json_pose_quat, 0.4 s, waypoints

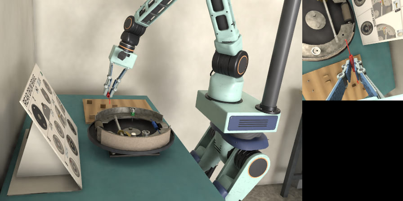R 472 -139 144, 31 -1 -95, 95 0 31, 11. Base. Camera 631 1041 514, -26 -91 -32, -96 25 9
{"arm": {"position": [0.472, -0.139, 0.144], "rotation": [0.113, 0.700, 0.696, 0.110], "gripper": 0.011}, "base": [0.000, 0.000, 0.000]}

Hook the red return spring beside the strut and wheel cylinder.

{"arm": {"position": [0.478, 0.006, 0.139], "rotation": [0.110, 0.700, 0.697, 0.110], "gripper": 0.001}}
